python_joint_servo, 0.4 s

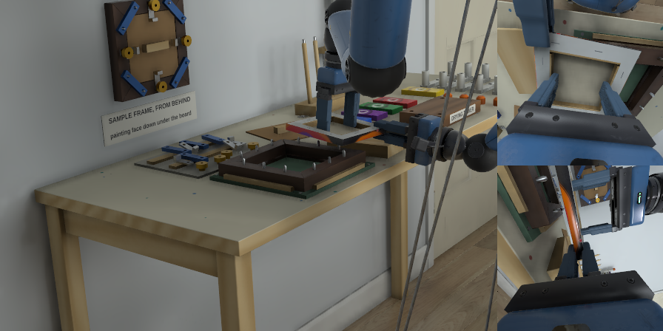R joints -26 -31 85 -152 -45 -111, 374 -158 68, 99 10 10, -10 -4 99, 14. L joints -43 18 88 -5 -104 41, 439 -92 86, 9 4 -100, 0 100 4, 78. Torso joints 726. Base. Camera -622 1230 500, 68 -68 -28, -72 -70 -6
right.servo_j([-0.446, -0.543, 1.491, -2.655, -0.792, -1.933])
right.gripper.move(0.014)
left.servo_j([-0.751, 0.314, 1.536, -0.093, -1.808, 0.724])
left.gripper.move(0.078)
torso.move(0.726)
base.move(0.000, 0.000, 0.000)

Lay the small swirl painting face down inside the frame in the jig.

right.servo_j([-0.446, -0.544, 1.495, -2.654, -0.789, -1.935])
right.gripper.move(0.032)
left.servo_j([-0.750, 0.313, 1.536, -0.092, -1.807, 0.724])
left.gripper.move(0.082)
